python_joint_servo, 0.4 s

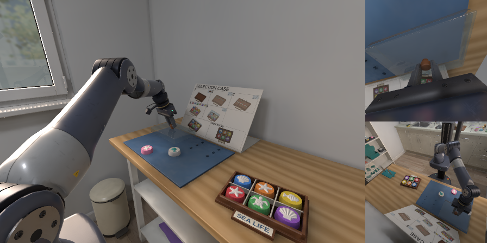R joints -39 68 30 -15 65 43, 654 413 71, 37 0 -93, 0 100 0, 25. Torso joints 499. Base. Camera 142 -275 388, 61 72 -33, 75 -66 -3
arm.servo_j([-0.679, 1.187, 0.529, -0.264, 1.134, 0.755])
arm.gripper.move(0.025)
torso.move(0.499)
base.move(0.000, 0.000, 0.000)

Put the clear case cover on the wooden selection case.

arm.servo_j([-0.595, 0.961, 0.853, -0.240, 1.016, 0.667])
arm.gripper.move(0.000)
